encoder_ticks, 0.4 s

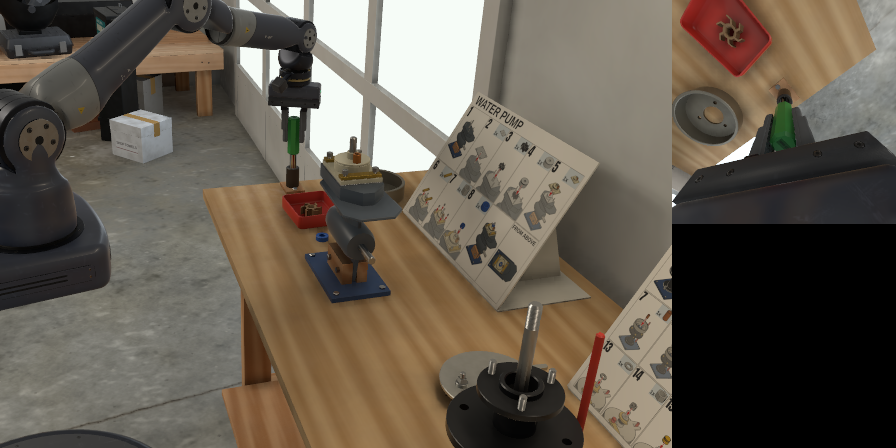R joints -21 69 34 0 78 145, 665 232 129, -1 -1 -100, -83 56 1, 25. Torso joints 501. Base. Camera -101 -1210 700, 47 77 -43, 86 -51 4
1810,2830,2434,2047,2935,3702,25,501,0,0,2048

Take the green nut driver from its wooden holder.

1810,2802,2416,2047,2981,3701,0,501,0,0,2048
